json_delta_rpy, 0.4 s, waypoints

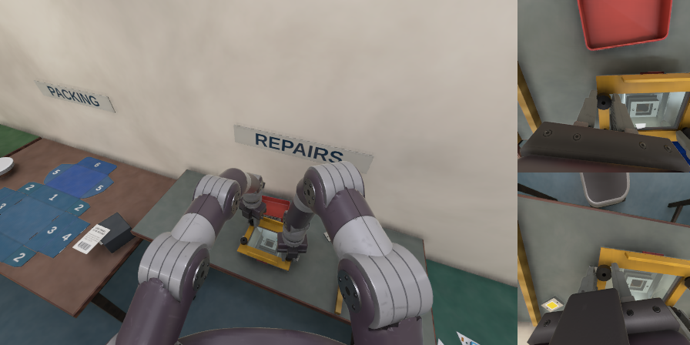R 419 -95 1052, 1 0 -100, 1 100 0, 29. L 563 40 1052, 0 0 -100, -54 -84 0, 26. Base. Camera 27 1 1836, 72 2 -69, 3 -100 0

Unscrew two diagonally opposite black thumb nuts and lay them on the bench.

{"right": {"position": {"x": -0.1, "y": 0.0, "z": -1.0}, "rotation": {"roll": 0.7, "pitch": 0.2, "yaw": -54.3}, "grip": 0.44}, "left": {"position": {"x": 0.5, "y": 0.7, "z": -1.0}, "rotation": {"roll": 0.5, "pitch": 0.2, "yaw": -54.0}, "grip": 0.44}, "base": {"forward": 0.1, "left": -0.3, "turn_left": 0.0}}
